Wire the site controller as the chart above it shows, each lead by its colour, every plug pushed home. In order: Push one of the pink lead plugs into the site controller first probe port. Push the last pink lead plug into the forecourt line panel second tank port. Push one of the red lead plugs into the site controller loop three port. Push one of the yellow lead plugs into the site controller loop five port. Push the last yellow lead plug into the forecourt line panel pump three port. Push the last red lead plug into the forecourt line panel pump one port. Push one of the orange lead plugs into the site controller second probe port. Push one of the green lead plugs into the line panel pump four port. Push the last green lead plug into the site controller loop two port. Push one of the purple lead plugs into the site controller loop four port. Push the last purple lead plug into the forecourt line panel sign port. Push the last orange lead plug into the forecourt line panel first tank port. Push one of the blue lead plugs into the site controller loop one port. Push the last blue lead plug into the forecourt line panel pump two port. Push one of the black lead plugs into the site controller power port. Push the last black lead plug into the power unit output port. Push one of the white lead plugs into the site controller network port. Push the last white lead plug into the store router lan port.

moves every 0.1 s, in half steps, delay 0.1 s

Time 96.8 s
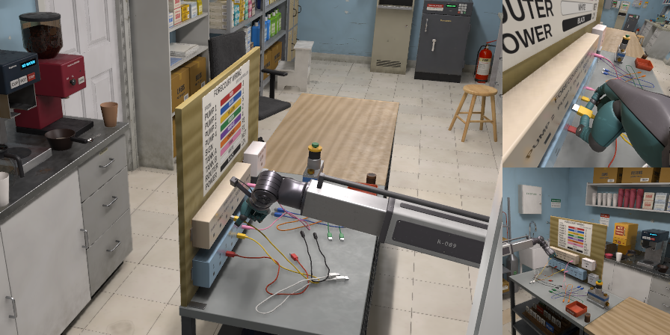C523 R496709640451587506529509595000t518536604i519560604m507532569r492529564l483531556e539668603

R495496503498500489500
R493492503496498481500
R491492504495496476500
R493494505496496479500
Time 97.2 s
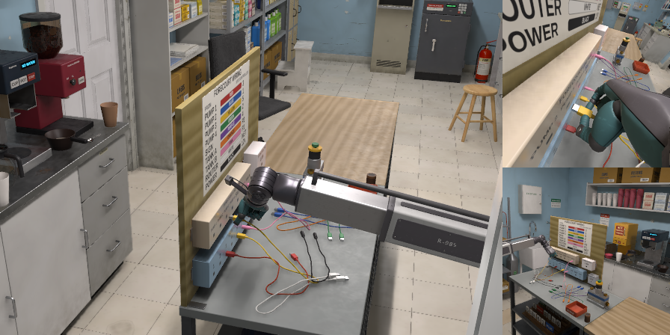C523 R495708641462592503529508595000t518536604i519560604m507532569r492529564l483531556e534665605

R491496504499498487500
R491498504499500496500
R491500504494500501500
R493500503491500502500
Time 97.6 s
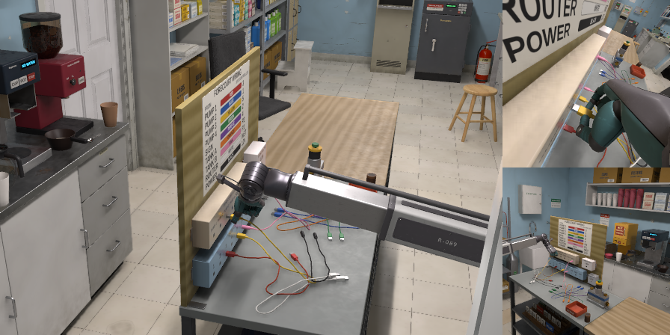C523 R493708641467594501528509596000t518536604i519560604m507532569r492529564l483531556e530663607

R495500503504500499500
R495500503520500494500
R496502501509500498500
R496500501493500503500t502509494i502489493m500500501
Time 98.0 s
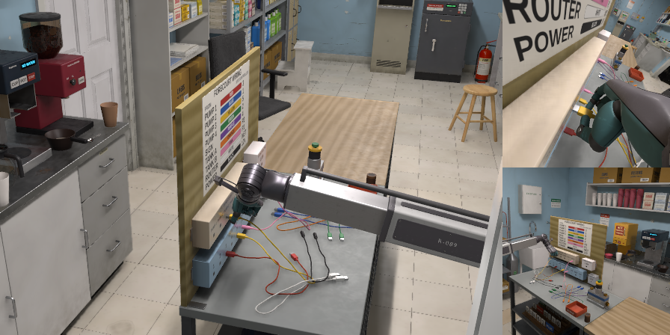C523 R493708642468595506528504596000t518536604i519560604m507532569r492529564l483531556e528665605

R498500502491500502500t501511493i502487492
R498500502t502513492i503485491
Rt502515490i502484489
Rt502517489i502483488
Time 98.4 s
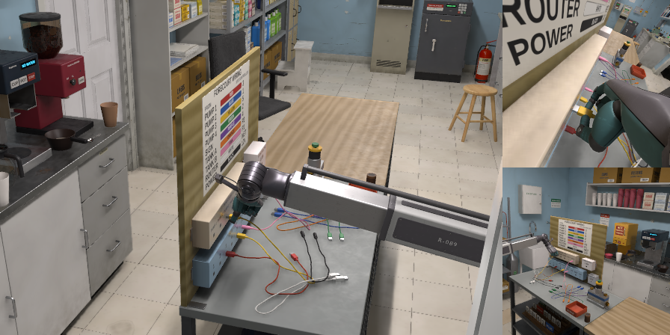C523 R493708642467594502528507596000t518536604i519559604m507532570r492529564l483531556e528664606

Rt502515490i503485490
R498500502t503518487i504482487
R492500500501502504500t503519487
R487500501503502507500i504481486
